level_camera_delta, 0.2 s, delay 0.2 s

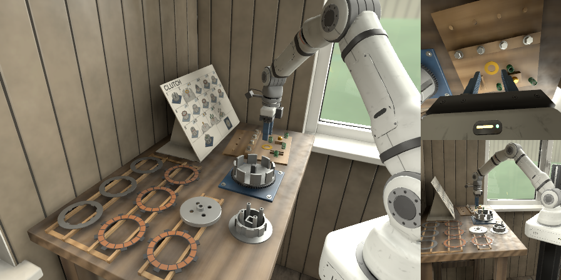R 222 443 964, 0 100 1, 42 -1 91, 47. Base. Camera 507, 0 44 90, 100 -1 0

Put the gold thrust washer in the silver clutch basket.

R503537501500500500500 B500500500
